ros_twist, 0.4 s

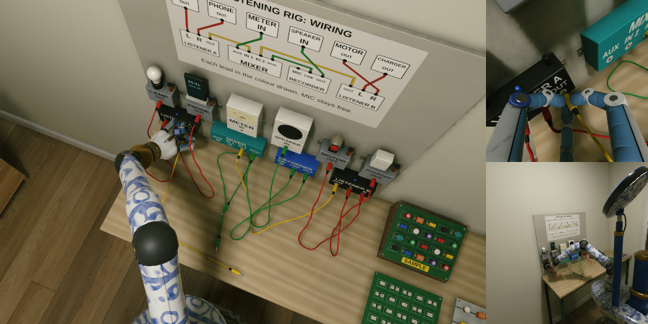R 664 280 115, 79 -24 -56, -60 -46 -66, 9, tips 0 -11 132, 12 7 134, -11 6 134. Base. Camera 199 -92 1282, 35 13 -93, 38 -92 1

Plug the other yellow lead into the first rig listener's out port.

twist: {linear: {x: 0.003, y: -0.003, z: -0.007}, angular: {x: 0.00, y: 0.00, z: 0.00}}
gripper: {position: 0.000}
thumb: {thumb_x: 0.000, thumb_y: 0.000, thumb_z: 0.000}
index: {index_x: -0.003, index_y: -0.002, index_z: -0.003}
middle: {middle_x: 0.004, middle_y: -0.002, middle_z: -0.005}
cmd_vel: {linear: {x: 0.000, y: 0.000}, angular: {z: 0.000}}
